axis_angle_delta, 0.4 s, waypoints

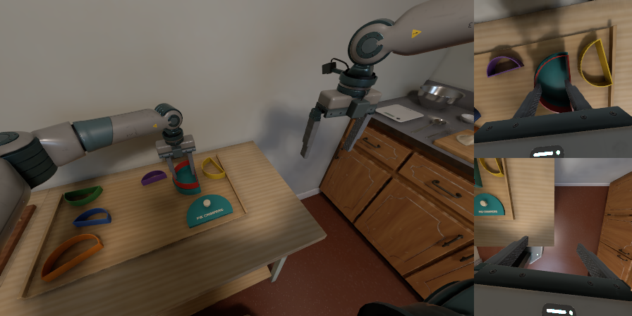R 466 -361 282, 0 0 -100, 0 -100 0, 128. L 685 78 65, -1 0 -100, 13 -99 0, 61. Base. Camera 138 -21 597, 73 -17 -66, -23 -97 0

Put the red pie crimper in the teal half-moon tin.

right position: 0.0 0.0 0.0; rotation: -0.73 -0.68 -0.03 0.1
left position: 0.0 0.0 0.0; gripper: 6.6
base: 0.0 0.0 0.0
